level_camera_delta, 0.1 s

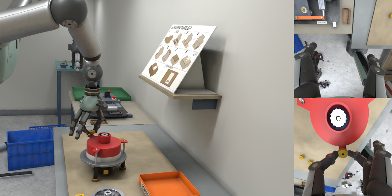R -192 413 1096, 1 100 0, -68 0 -73, 20, tips 0 -20 145, 23 82 144, 0 18 146, -23 77 145. L -377 249 1629, 0 100 0, 24 0 -97, 126, tips 0 76 145, 23 -74 147, 0 -74 147, -23 -74 147. Base. Camera 572, 2 23 97, 100 -8 0

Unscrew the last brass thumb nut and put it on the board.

R501499499499443500485t500516494i500499500m500477491r500500500 L501500500500500500500 B500500500
